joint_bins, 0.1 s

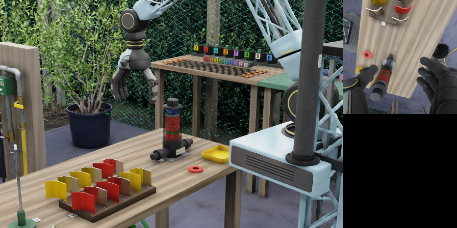R joints -13 26 3 100 -1 55 -6, 691 178 274, 0 1 -100, 92 39 0, 107, tips 0 -70 176, 30 60 178, 0 60 178, -30 60 178. Torso joints 513. Camera -770 1302 745, 72 -64 -28, -66 -75 0

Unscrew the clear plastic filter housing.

125 127 122 130 131 127 151 149 128 130 128 128 125 128 128 125 128 128 125 128 128
